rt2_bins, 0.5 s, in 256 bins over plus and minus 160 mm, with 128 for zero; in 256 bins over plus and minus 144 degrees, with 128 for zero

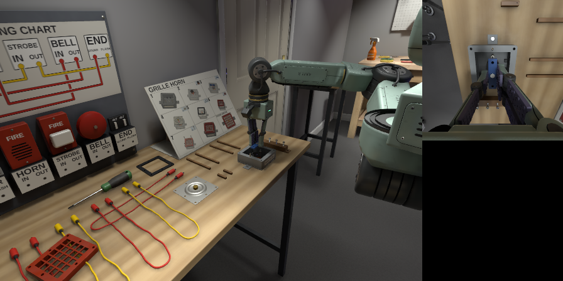R 637 -77 79, 0 0 -100, 98 20 0, 15. Base. Camera 130 483 449, 73 -52 -44, -60 -80 -6

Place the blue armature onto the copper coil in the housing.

0 128 129 117 128 128 128 254 128 128 128
